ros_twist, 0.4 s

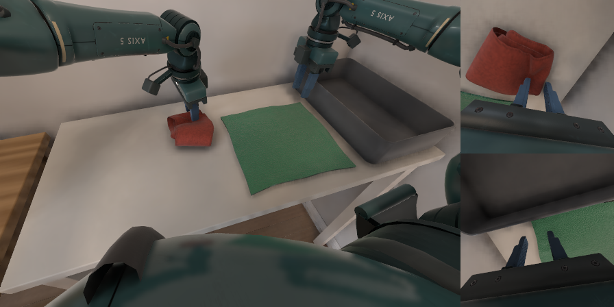R 495 -419 861, 1 8 -100, -99 13 0, 40. L 545 -105 837, 20 -2 -98, 97 12 20, 28. Base. Head -23 49. Camera 101 -30 1171, 60 -25 -76, -39 -92 0

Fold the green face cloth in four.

right_twist: {linear: {x: 0.000, y: 0.000, z: 0.000}, angular: {x: 0.00, y: 0.00, z: 0.00}}
right_gripper: {position: 0.040}
left_twist: {linear: {x: -0.025, y: -0.102, z: 0.113}, angular: {x: -0.31, y: 0.21, z: -0.29}}
left_gripper: {position: 0.038}
cmd_vel: {linear: {x: 0.000, y: 0.000}, angular: {z: 0.000}}
head: {pan: 0.00, tilt: 0.00}
